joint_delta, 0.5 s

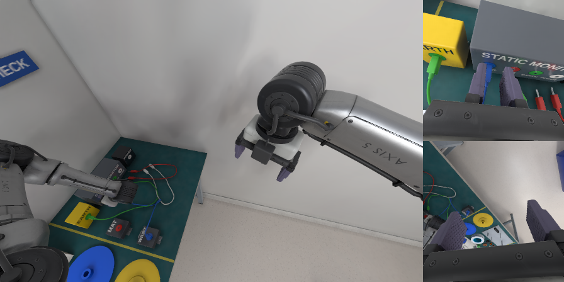R joints 108 8 -85 93 -72 96 -93, 444 62 453, 0 0 -100, 0 -100 0, 94. L joints 50 86 -110 122 36 -101 -8, 156 580 78, -33 77 -54, 92 39 0, 24. Torso joints 384. Base. Camera 223 45 749, 53 37 -76, 58 -82 0

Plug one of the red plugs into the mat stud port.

R500500500500500500500500 L551407568334638478446512
